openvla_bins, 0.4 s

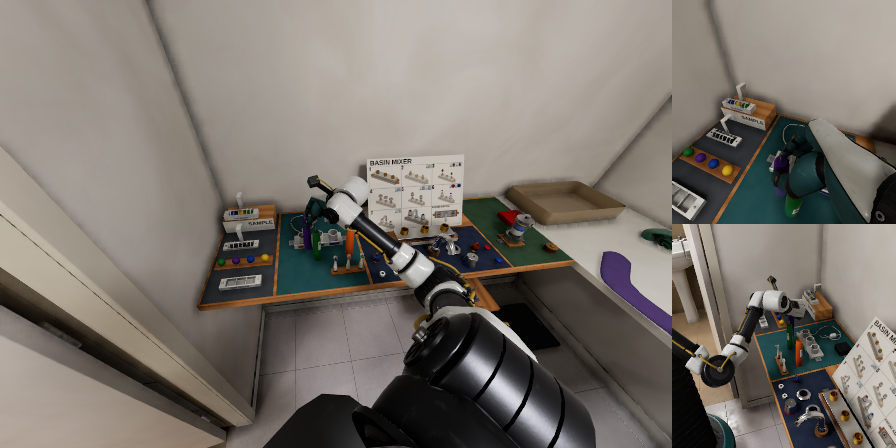R -99 -12 736, -56 71 43, -20 -63 75, 8, tips 15 30 124, 15 61 125, 7 44 65, -10 41 58, -21 41 52. Base. Head -44 39. Camera 636, 1 -77 -64

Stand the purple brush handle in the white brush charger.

162 90 157 126 83 91 0 128 129 128 128 128 128 128 129 126 127 129 127 128 129 127 128 128 128 128 128
